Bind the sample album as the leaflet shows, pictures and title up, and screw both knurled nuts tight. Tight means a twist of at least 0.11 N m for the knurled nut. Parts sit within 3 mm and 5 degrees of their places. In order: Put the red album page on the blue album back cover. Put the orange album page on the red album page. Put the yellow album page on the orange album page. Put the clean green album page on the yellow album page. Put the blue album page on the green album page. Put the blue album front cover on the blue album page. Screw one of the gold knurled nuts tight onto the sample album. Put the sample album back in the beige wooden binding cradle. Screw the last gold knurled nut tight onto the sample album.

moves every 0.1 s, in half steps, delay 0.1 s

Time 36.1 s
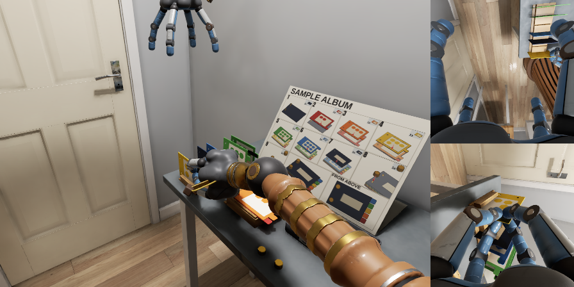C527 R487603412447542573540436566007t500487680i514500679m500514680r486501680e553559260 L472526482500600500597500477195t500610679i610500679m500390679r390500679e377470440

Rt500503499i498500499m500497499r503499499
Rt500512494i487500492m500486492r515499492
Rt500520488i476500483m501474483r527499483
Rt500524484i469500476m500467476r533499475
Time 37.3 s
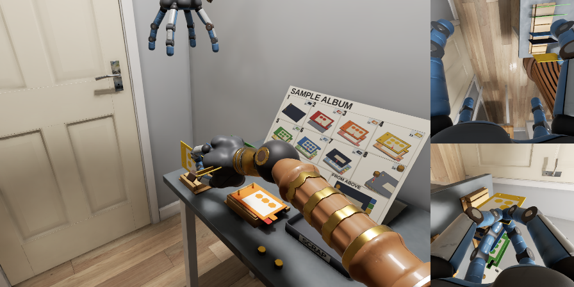C527 R491589406446543572544441568002t500490678i511500678m500511678r489501678e558557254 L472526482500600500597500477195t500610679i610500679m500390679r390500679e377471440

R547438447475502527500
R549442448475504527500
R548450452475504527500e534472475
R549460456475502527500
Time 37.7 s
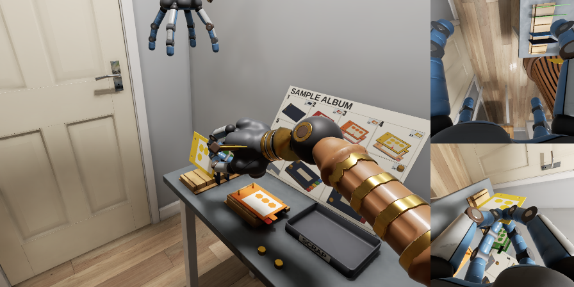C527 R502577395440544566556464575001t500490678i510500678m500511678r489501678e565552246 L472526482500600500597500477195t500610679i610500679m500390679r390500679e377470440

R551478465475502529500
R554496471475502529500
R557508476475502527500
R558516479475504527500
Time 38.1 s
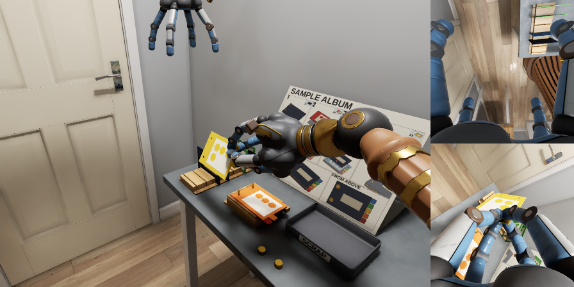C527 R512575389433544560562488577001t500490678i510500677m500511678r489501678e568550243 L472526482500600500597500477195t500610679i610500679m500390679r390500679e377471440

R556520480475504527500m501470478r531498477
R556520480475504527500e512490509
R556520480473504527500
R556520480473504527500
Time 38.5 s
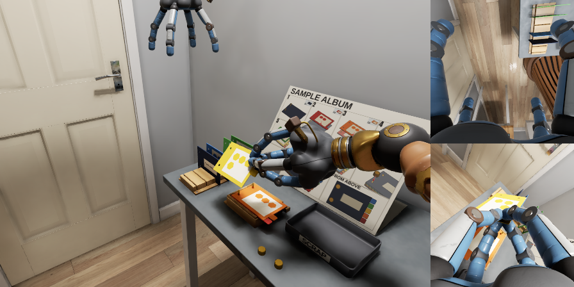C527 R527580384426540554564520574001t500490678i510500677m500511678r489501678e570548242 L472526482500600500597500477195t500610679i610500679m500390679r390500679e377471440

R555520482476504525500
R554522482476504525500
R549528483476504525500
R544536488475504527500e507490530
